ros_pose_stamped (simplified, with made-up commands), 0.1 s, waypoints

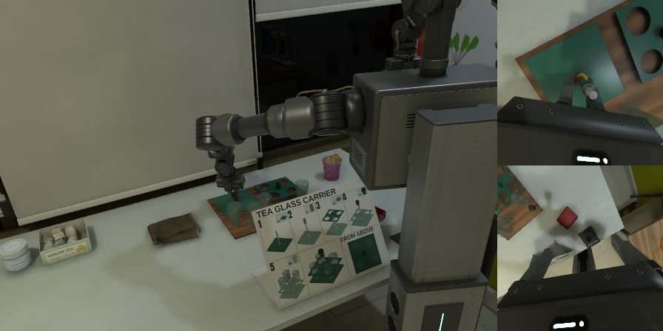R 380 -72 491, 0 0 -100, 0 -100 0, 110. L 543 529 57, 36 -13 -93, -33 -95 0, 21. Base. Camera -916 509 913, 90 -3 -44, -7 -100 -7
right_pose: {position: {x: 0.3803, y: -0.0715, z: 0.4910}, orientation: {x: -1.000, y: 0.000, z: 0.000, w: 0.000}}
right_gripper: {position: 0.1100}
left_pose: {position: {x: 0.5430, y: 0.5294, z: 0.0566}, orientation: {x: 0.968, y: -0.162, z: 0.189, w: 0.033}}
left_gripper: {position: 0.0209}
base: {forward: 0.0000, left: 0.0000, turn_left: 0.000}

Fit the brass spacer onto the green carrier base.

right_pose: {position: {x: 0.3797, y: -0.0722, z: 0.4901}, orientation: {x: -1.000, y: 0.000, z: 0.000, w: 0.000}}
left_pose: {position: {x: 0.5417, y: 0.5294, z: 0.0553}, orientation: {x: 0.968, y: -0.159, z: 0.191, w: 0.033}}
left_gripper: {position: 0.0399}
